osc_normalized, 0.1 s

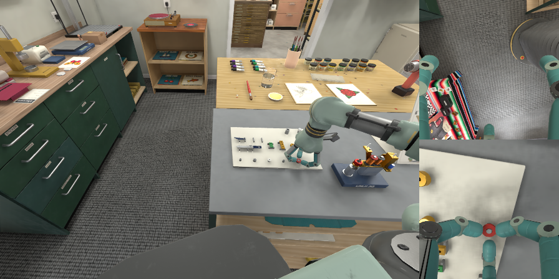R 402 -485 19, 0 0 -100, -74 67 0, 20, tips 0 -18 133, 16 9 132, -15 9 133. L 336 443 398, 0 0 -100, 0 -100 0, 142, tips 0 82 147, 71 -41 147, -71 -41 147. Base. Head -18 45. Camera 101 -26 566, 67 -22 -71, -31 -95 0

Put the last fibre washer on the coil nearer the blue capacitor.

[0.002, -0.001, -0.003, 0.000, 0.000, 0.000, 0.72, 0.000, 0.000, 0.000, 0.000, 0.000, 0.000, 0.000, 0.000, 0.000, 0.000, 0.000, 0.000, 0.000, 0.000, 0.000, -1.00, 0.000, 0.000, 0.000, 0.000, 0.000, 0.000, 0.000, 0.000, 0.000, 0.000, 0.000, 0.000, 0.000, 0.000]
